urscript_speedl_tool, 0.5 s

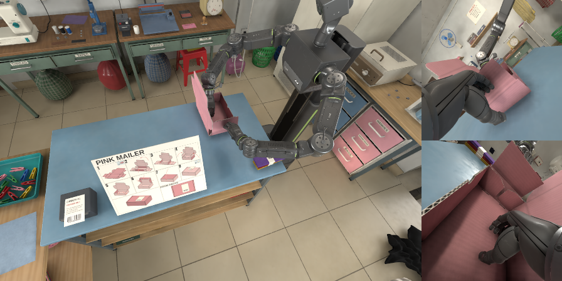R 54 942 813, -3 100 -1, 17 0 -99, 49, tips 12 9 104, 18 71 105, 3 71 105, -11 72 102, -23 74 92. L 160 870 614, -26 86 44, 32 50 -80, 54, tips 13 -6 105, 18 -72 106, 4 -72 106, -10 -73 102, -23 -75 92. Base. Camera 1777, 5 84 54, 100 -6 0

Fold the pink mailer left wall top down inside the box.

speedl(in_tool([0.000, 0.000, 0.000, 0.00, 0.00, 0.00]), a=5) # right
rq_move(83) # right
set_thumb([0.002, -0.004, 0.001]) # right
set_index([-0.001, 0.005, 0.000]) # right
set_middle([0.000, 0.000, 0.000]) # right
set_ring([0.000, 0.000, 0.000]) # right
set_little([0.000, 0.000, 0.000]) # right
speedl(in_tool([-0.016, -0.070, 0.050, 0.00, 0.10, 0.03]), a=5) # left
rq_move(84) # left
set_thumb([0.000, 0.000, 0.000]) # left
set_index([0.000, 0.000, 0.000]) # left
set_middle([0.000, 0.000, 0.000]) # left
set_ring([0.000, 0.000, 0.000]) # left
set_little([0.000, 0.000, 0.000]) # left
set_base([0.000, 0.000, 0.000])
